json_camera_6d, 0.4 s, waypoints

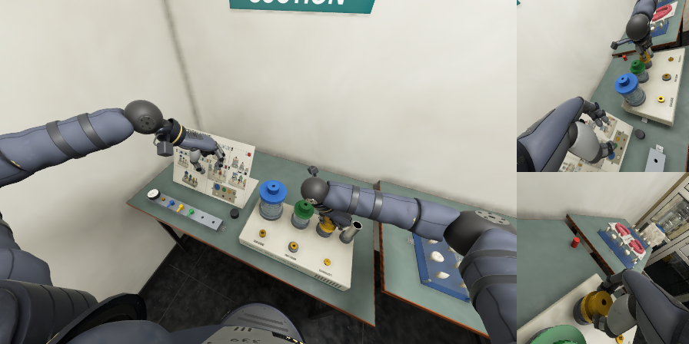R 255 174 612, 0 68 73, 100 4 -3, 33, tips 13 22 124, 24 70 125, 6 70 124, -10 43 56, -22 42 51. L -155 -14 550, 0 69 73, -88 35 -33, 34, tips 15 -22 125, 24 -71 125, 7 -71 126, -10 -41 65, -21 -39 60. Base. Camera 1472, 0 -69 -73
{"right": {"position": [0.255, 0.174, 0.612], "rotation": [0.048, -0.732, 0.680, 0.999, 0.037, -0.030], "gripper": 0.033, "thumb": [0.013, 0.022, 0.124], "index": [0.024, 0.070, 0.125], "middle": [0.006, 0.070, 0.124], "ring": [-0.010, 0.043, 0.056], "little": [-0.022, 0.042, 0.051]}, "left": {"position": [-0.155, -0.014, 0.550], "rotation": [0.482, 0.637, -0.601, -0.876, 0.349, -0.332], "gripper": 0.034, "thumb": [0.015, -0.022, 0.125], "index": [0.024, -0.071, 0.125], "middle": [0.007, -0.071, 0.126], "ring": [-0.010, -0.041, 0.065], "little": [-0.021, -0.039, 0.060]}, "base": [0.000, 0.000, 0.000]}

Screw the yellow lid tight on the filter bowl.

{"right": {"position": [0.256, 0.170, 0.608], "rotation": [0.048, -0.727, 0.685, 0.999, 0.039, -0.029], "gripper": 0.037, "thumb": [0.013, 0.019, 0.124], "index": [0.024, 0.072, 0.125], "middle": [0.006, 0.072, 0.125], "ring": [-0.011, 0.042, 0.056], "little": [-0.021, 0.041, 0.051]}, "left": {"position": [-0.154, -0.015, 0.552], "rotation": [0.482, 0.637, -0.602, -0.876, 0.348, -0.333], "gripper": 0.034, "thumb": [0.015, -0.022, 0.125], "index": [0.024, -0.071, 0.125], "middle": [0.007, -0.071, 0.126], "ring": [-0.010, -0.040, 0.065], "little": [-0.021, -0.039, 0.060]}, "base": [0.000, 0.000, 0.000]}
